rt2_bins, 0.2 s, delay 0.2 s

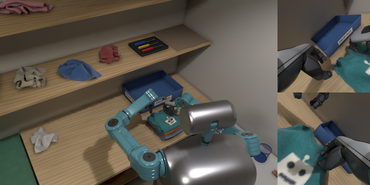R 613 -84 94, 3 1 -100, 90 44 3, 19, tips 15 30 125, 21 64 125, 4 64 125. L 590 67 182, -6 -15 -99, -99 -10 7, 40, tips 15 -19 124, 21 -74 125, 4 -74 126. Base. Camera -502 474 1311, 73 -22 -65, -26 -97 4

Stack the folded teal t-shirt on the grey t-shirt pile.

0 129 128 124 127 131 128 202 128 128 128 128 128 128 128 128 128 128 128 128 128 128 128 149 128 128 128 128 128 128 128 128 128 128 128 128
